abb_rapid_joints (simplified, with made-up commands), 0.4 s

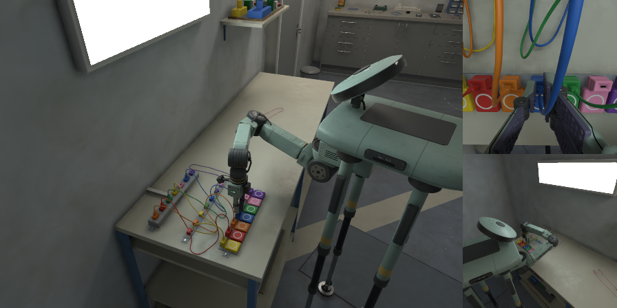R joints 0 105 -74 118 -69 96 105, 412 357 914, 0 1 -100, 29 -96 -1, 10. Torso joints 584. Base. Camera -148 1064 1810, 52 -63 -57, -77 -64 -1
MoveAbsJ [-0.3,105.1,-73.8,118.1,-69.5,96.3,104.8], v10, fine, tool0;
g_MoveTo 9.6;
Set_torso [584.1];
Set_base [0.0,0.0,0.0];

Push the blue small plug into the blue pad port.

MoveAbsJ [-0.4,105.5,-73.8,118.1,-69.0,96.5,104.8], v10, fine, tool0;
g_MoveTo 0.5;
